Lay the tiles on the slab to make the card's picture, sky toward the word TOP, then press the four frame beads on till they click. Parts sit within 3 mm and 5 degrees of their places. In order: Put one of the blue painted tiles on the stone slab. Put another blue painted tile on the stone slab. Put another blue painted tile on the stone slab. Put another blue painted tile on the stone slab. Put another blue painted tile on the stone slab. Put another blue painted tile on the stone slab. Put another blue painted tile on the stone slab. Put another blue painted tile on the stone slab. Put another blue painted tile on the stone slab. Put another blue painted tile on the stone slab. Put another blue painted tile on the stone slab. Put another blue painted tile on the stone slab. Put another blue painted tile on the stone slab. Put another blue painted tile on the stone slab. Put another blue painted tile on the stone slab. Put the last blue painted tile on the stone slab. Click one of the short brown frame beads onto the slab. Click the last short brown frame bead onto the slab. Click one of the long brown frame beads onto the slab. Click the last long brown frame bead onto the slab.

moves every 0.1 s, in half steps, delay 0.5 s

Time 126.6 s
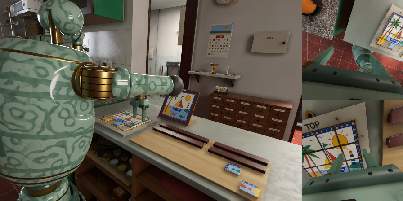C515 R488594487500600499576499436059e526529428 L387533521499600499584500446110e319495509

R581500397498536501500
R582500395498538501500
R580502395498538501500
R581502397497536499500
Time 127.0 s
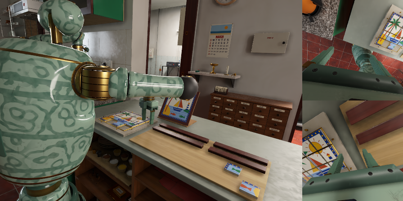C515 R501591471500600500563500422059e536527409 L387533521499600499584500446110e319495509

R581500397499536498500
R582500395500536500500
R580500395498536501500
R581500397499536498500
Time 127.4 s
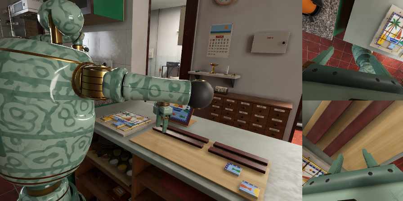C515 R521591445500600500535500406059e540527380 L387533521499600499584500446110e319495509

R582500396499538498500
R581500397500536500500e464496440
R580500400498536501500e468500453
R580500400497536499500e472500462
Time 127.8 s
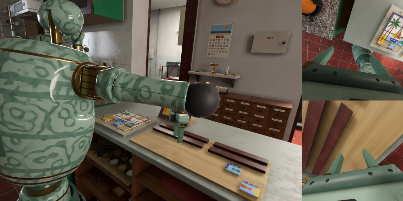C515 R539591422500600499508499400059e535525354 L387533521499600499584500446110e319495509

R581500397499536498500
R581500397499536498500
R578502401497536499500
R575504409497536499500
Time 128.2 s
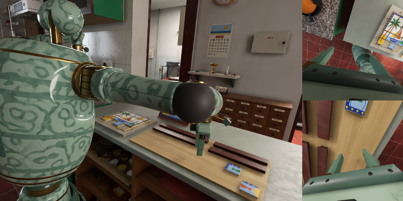C515 R557591399500600499480499402059e526522338 L387533521499600499584500446110e319495509

R559508427499528498500
R539510451499520498500
R521506475
R507502492499504498500
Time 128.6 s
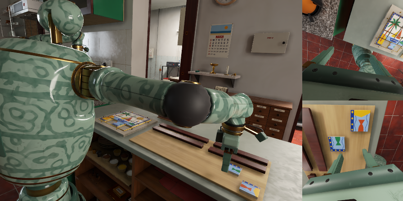C515 R574591377499600499454499411059e521522331 L387533521499600499584500446110e319495509

hold
R499498503500500500500
hold
R500502500
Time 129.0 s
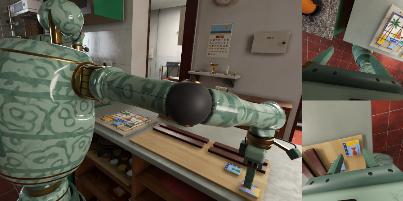C515 R585593362499600498437498422059e522522333 L387533521499600499584500446110e319495509

R501518497
R501532497
R500528500
R500516500e503510501
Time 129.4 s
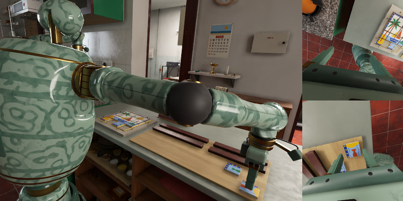C515 R586593362500600498437498422059e522522333 L387533521499600499584500446110e319495509

R500508500
hold
hold
R499498498500502500487
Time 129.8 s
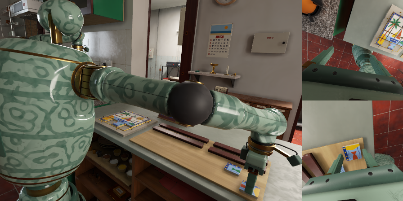C515 R586597362499600498437498422059e523522334 L387533521499600499584500446110e319495509

hold
hold
hold
R500498500500500500493
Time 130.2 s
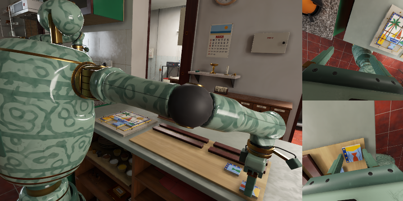C515 R586599362499600498437498422059e523523334 L387533521499600499584500446110e319495509

R500498500500500500504
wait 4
R497486499
R493470503500496500500
R474460521500482500500
R450458545500466500500
R426470565500452500500
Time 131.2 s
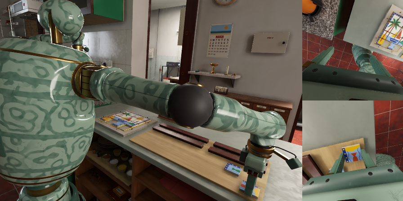C515 R586599362499600498436498423051e523523334 L387533521499600499584500446110e319495509

R409486579500442500500e483496482
R402496584501440502500e491502491
R402500584501438502500
R401500587501436502500
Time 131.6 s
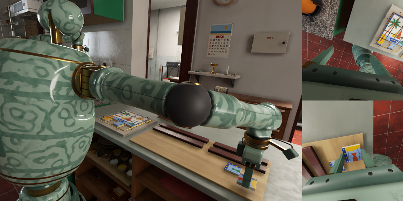C515 R582592365500600498444499417051e521522332 L387533521499600499584500446110e319495509

R401500587501438502500
R402500584501438502500
R400500585501438502500
R401500587501438502500
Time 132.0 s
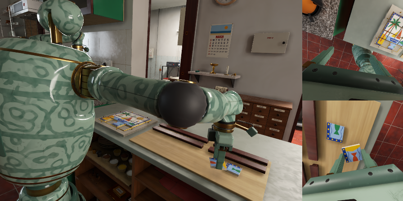C515 R563589383501600498484498401051e518521328 L387533521499600499584500446110e319495509

R401500587501438502500
R401500587501436502500
R400500585500436500500
R402498584500438500500e546518615
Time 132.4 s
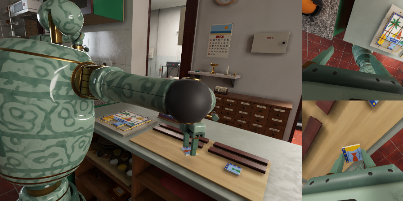C515 R541590401502600499531498405051e522520332 L387533521499600499584500446110e319495509

R402498584501438502500e536514631
R403498586501438502500e524512643
R402500584501438502500e509510650
R404500583500438500500
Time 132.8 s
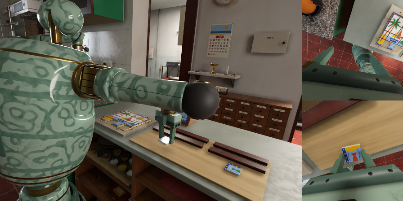C515 R523590418501600499567499426051e532524348 L387533521499600499584500446110e319495509

R403498586500438500500
R401498587501438502500
R402500584501438502500
R403500586501438502500
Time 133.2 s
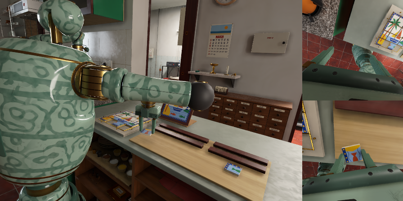C515 R499590439501600500596499471051e540527377 L387533521499600499584500446110e319495509

R405498585500438500500
R407500584500438500500
R413502579501442502500
R430506563503452501500
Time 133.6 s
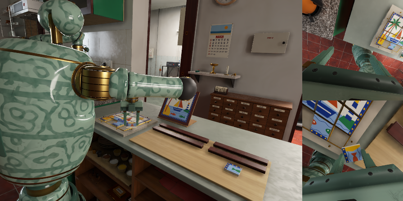C515 R477590458500600500598500518051e535528410 L387533521499600499584500446110e319495509

R452508544503464501500
R478504523501480502500
hold
hold
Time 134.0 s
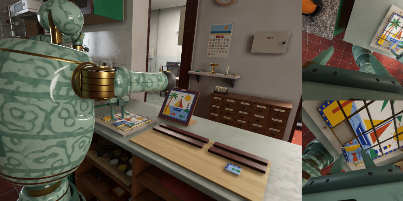C515 R456590477500600499579501561051e519526437 L387533521499600499584500446110e319495509

R500500500
R500502500
R500518500
R500532500
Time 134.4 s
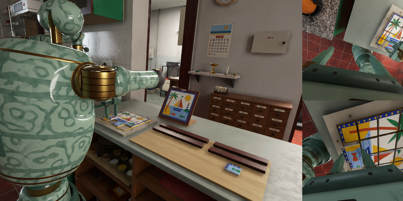C515 R447591485500600499563501577051e508525447 L387533521499600499584500446110e319495509

R498528501
R498516501502500499510
R499508498500500500508
R501502497500500500500
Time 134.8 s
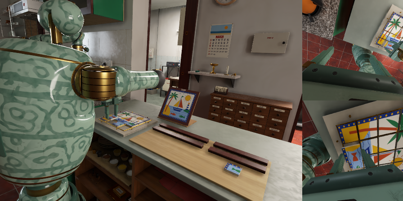C515 R447592485499600499563501577051e508526447 L387533521499600499584500446110e319495509

hold
hold
hold
R499486498
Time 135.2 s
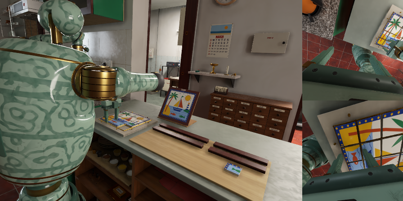C515 R447597485500600500563500577061e507529447 L387533521499600499584500446110e319495509

R506472493
R531468477500508500500
R560474457500518500500
R583484440500526500500
R596494430500532500500
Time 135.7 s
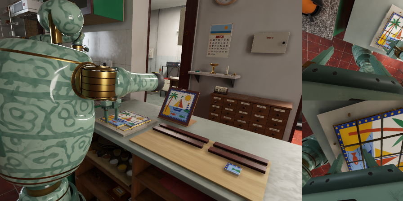C515 R447598485500600500563500577059e508529447 L387533521499600499584500446110e319495509

R602498425498534501500
R602500425497534499500
R603500427499534498500
R605500426499534498500
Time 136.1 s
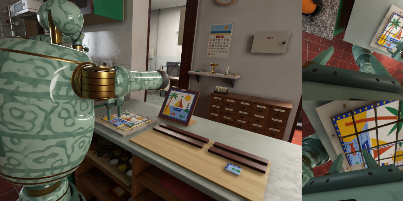C515 R454592480500600500568500573059e515525441 L387533521500600499584500446110e319495509

R604500424498534501500
R600500426498534501500
R603500427499534498500
R603500427499532498500
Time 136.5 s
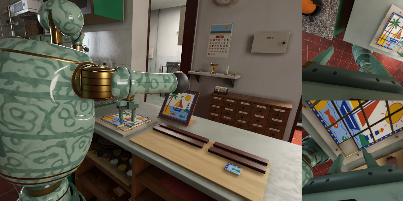C515 R476591464499600500584500554059e532525419 L387533521499600499584500446110e319495509

R605500426499534498500
R603500427499534498500
R603500427500534500500
R605500426500534500500
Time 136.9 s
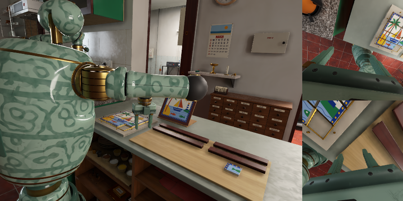C515 R498591448499600500595501530059e540524390 L387533521499600499584500446110e319495509

R605500426497534499500
R605500428497534499500
R605500428499534498500
R605500426499534498500
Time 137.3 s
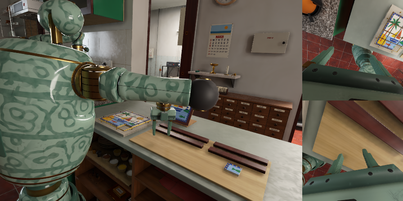C515 R521591432500600500600500505059e538524363 L387533521499600499584500446110e319495509

R604500424499534498500
R605500426499532498500
R602502429499532498500
R595504433499532498500
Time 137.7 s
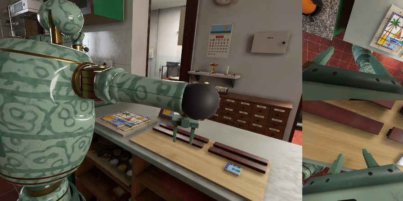C515 R544591416499600499598500479059e531524346 L387533521499600499584500446110e319495509

R576508445499528498500
R553510462499520498500
R527506483499510498500
R509502496
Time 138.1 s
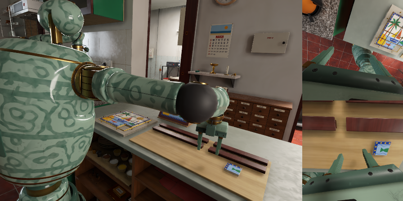C515 R566591399499600499590500455059e528523341 L387533521499600499584500446110e319495509

hold
hold
hold
hold
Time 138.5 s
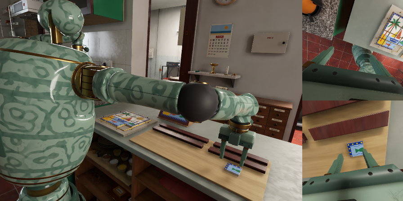C515 R583593388499600499579500438059e529523343 L387533521499600499584500446110e319495509

hold
R500500500
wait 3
R500518500
R501534497
R501530497
R499516498
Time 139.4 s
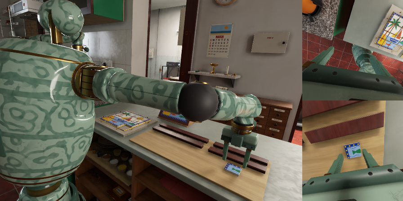C515 R584593387500600498578499437059e529523343 L387533521499600499584500446110e319495509

R499506498
hold
hold
R500498500499500498487
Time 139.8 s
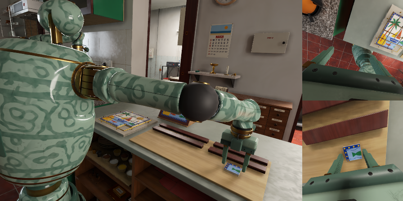C515 R584598387499600498578499437059e530524344 L387533521499600499584500446110e319495509

hold
hold
hold
R499500498500500500493
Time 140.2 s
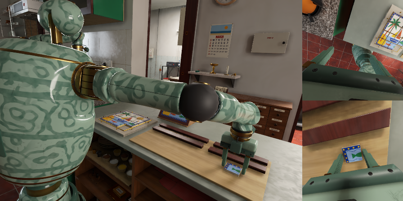C515 R584599387500600498578499437059e530524344 L387533521499600499584500446110e319495509

R499500498500500500504
hold
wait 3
R500484500
R495468502500498500500
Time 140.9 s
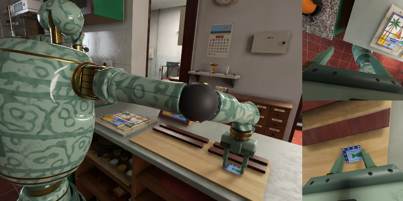C515 R584599387500600498578499437051e530524344 L387533521499600499584500446110e319495509

R473458517500480500500
R446456536500456500500
R421470554500438500500
R404486568500426500500
R396496572501420502500
R393500573499418503500
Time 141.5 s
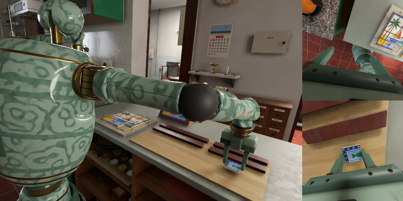C515 R583595387500600498579499439051e529523343 L387533521499600499584500446110e319495509

R393500573501418502500
R395500572501420502500
R393500573501420502500
R393500573501420502500
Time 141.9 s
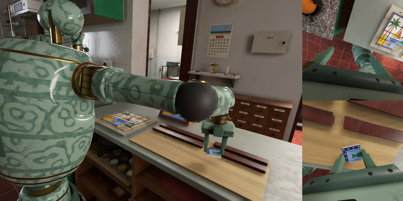C515 R565590400502600498599498484051e527522340 L387533521499600499584500446110e319495509

R395500572500420500500e532510571
R395500572500420500500
R394498575500418500500
R393500573498420501500
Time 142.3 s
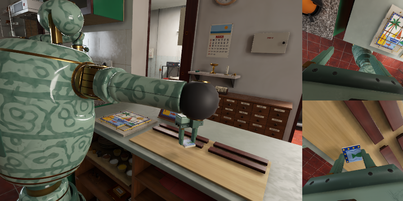C515 R542590416502600499589499545051e530523345 L387533521499600499584500446110e319495509

R395500572499420503500
R394500571499420503500
R396498572500420500500
R395498572500420500500
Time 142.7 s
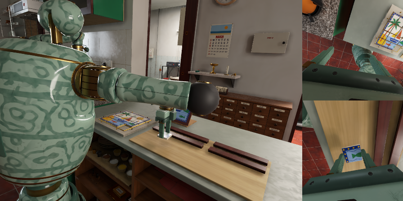C515 R519590433502600500547499588051e537525360 L387533521499600499584500446110e319495509

R398502571501420502500
R405502566501422502500
R425506552501436502500
R449508537500454500500
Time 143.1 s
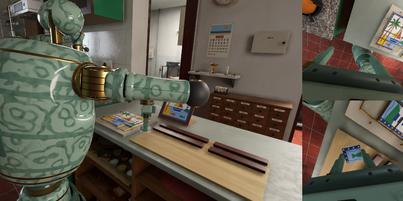C515 R496590449501600500487500599051e540528388 L387533521499600499584500446110e319495509

R473506519500476500500
hold
R500500500501500502500
R500498500
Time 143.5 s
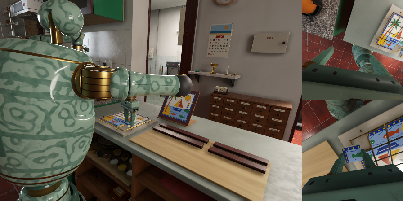C515 R474590463500600500434500575051e533527417 L387533521499600499584500446110e319495509

R500502500
R499516498
R498530496
R499526498
